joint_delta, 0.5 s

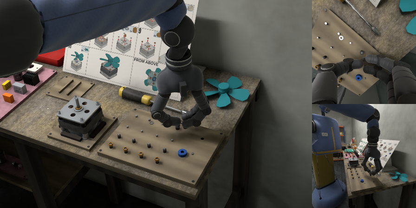R joints 106 19 -115 83 -73 17 150, 871 -71 32, -1 -1 -100, 100 7 -1, 2, tips 0 -13 158, 15 13 161, -15 9 159. Torso joints 575. Camera 787 -917 766, 2 79 -62, 99 -9 -7

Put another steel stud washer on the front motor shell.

R513501503512494509484499t500501499i500497498m500500500
